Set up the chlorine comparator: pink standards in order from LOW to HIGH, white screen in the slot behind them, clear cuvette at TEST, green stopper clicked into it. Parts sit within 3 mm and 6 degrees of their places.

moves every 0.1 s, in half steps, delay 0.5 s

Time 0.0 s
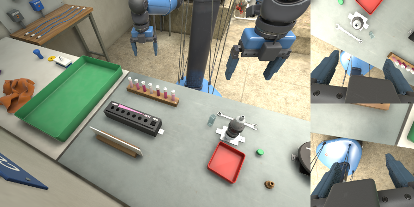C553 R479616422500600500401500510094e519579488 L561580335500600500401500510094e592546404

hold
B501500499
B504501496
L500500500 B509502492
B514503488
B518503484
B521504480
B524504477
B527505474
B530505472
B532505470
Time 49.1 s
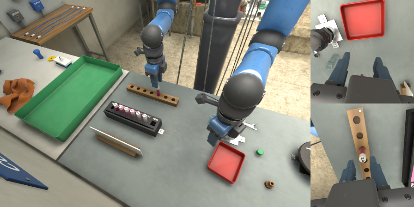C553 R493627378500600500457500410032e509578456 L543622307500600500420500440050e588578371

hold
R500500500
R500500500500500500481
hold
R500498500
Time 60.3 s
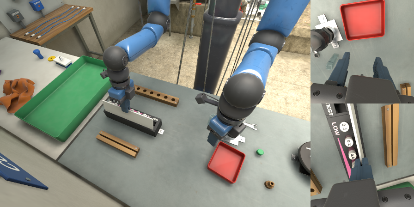C553 R460627342492599484457483411003e498578423 L543621307500600500420500440050e588578371

R497504493519500491500
R495508489520500492500
R495510489516500492500
hold
R498498499503500500500
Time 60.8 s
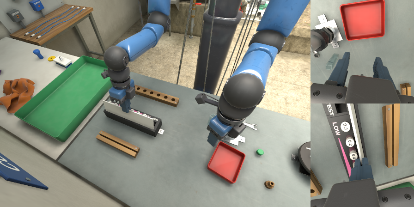C553 R460627342494599486457485411003e497578422 L543621307500600500420500440050e588578371

hold
hold
R500510500
R500524500
R501528498
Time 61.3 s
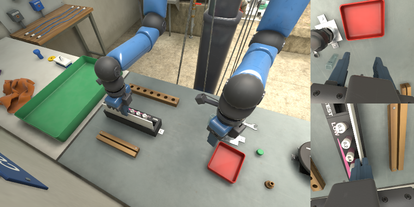C553 R459629340499600499457498410003e493576414 L543622306500600500420500440050e588578371

R501528498
R498522499501500498500
R498516499501500498510
R500508500501500498506
hold
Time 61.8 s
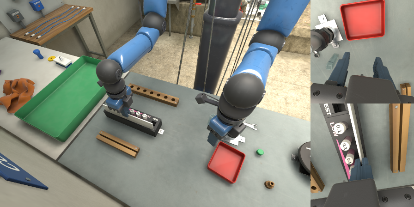C553 R459633340499600499457498410003e493576414 L543622307500600500420500440050e588578371

hold
hold
hold
hold
hold
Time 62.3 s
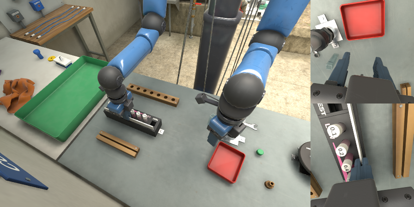C553 R459637340500600500457500410003e493575413 L543621307500600500420500440050e588578371

R500478500 L504500518
R500454500 L507500537
R496434502 L513500561
R486426512502500501540 L515498578
R449448537502500501540 L518498587
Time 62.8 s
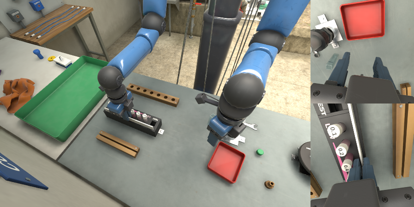C553 R459637340500600500457500410008e493575413 L543621307500600500420500440050e588578371

R411478561500500500540 L517502589
R401492569501500498540 L514518579
R407494564500500500528 L510532561
R413496555 L505536534
R422496550 L505532511
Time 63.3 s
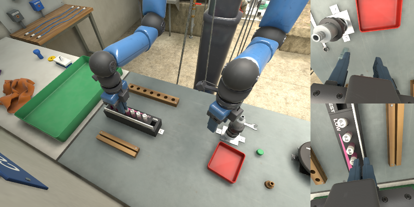C553 R454622344499600500457500410008e491575413 L547621324500600500420500440050e597580383

R440496538 L502518501
R460496528 L500506500
R479498515
hold
hold
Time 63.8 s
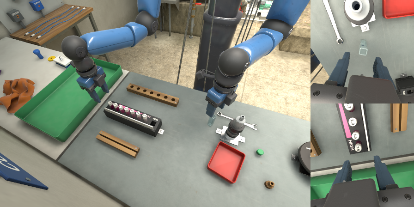C553 R429620361500600499457500410048e484575417 L549629338500600500420500440050e607579392

hold
hold
hold
L499512494499502502500
L499524492499504502500
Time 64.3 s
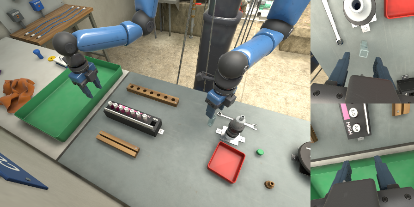C553 R424620364500600500457500410050e482574418 L549630338500600500420500440050e607579392

L501532496
L500536497
L501532498
L500524500500500500462
L502514501
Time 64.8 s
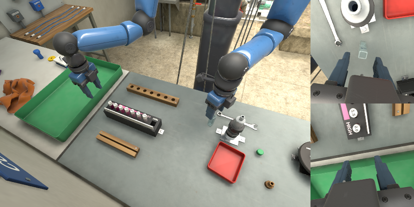C553 R424620364500600500457500410050e482574418 L549632337500600500419500441050e606579392

hold
hold
hold
hold
hold
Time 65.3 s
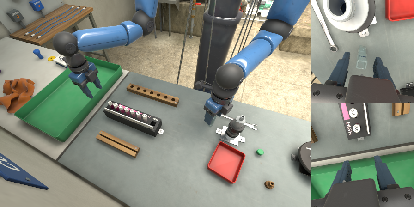C553 R424620364500600500457500410050e482574418 L549640336500600500419500441050e606579392

hold
hold
hold
hold
L500500500500500500492
hold
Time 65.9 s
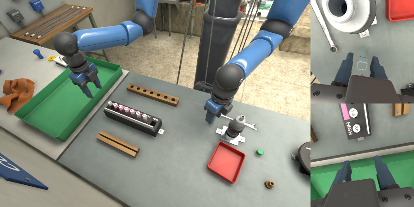C553 R424620364500600500457500410050e482574418 L549640336500600500419500441023e606579392

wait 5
L498480499
L493460500500502500500
L473450500499512502500
L451448499495526504500
L428460497494538505500
L409474496493544507500
L402482496491546509500
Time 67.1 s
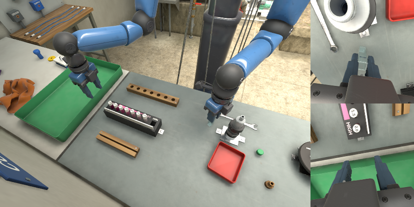C553 R424620364500600500457500410050e482574418 L549637336500600500419499441019e606579392

L401482497491548509500
L401482497491548509500
L401482497491548509500
L404480497491548509500
L405480498491548509500
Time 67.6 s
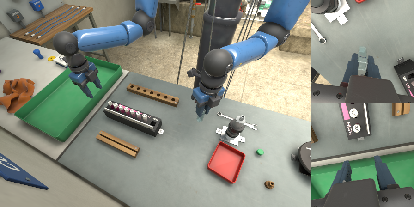C553 R424620364500600500457500410050e482574418 L531626335494600495405493469019e597580383

L410488499491546509500
L422498498493540507500
L454514499494528505500
L482524502496518505500
R502498501 L497518500
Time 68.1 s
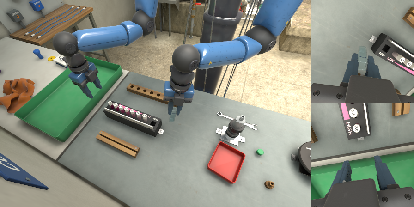C553 R424620364500600500457500410050e482574418 L503621334484598491402485516019e581578375

hold
hold
hold
L500508500
L502516501
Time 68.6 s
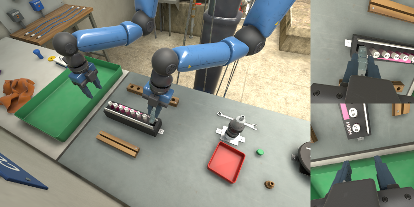C553 R423620364500600500457500410050e482574418 L489624334476597492412482544019e575576373

L503512502
L508506503
hold
L504502501500500497500
L498502499501500491500
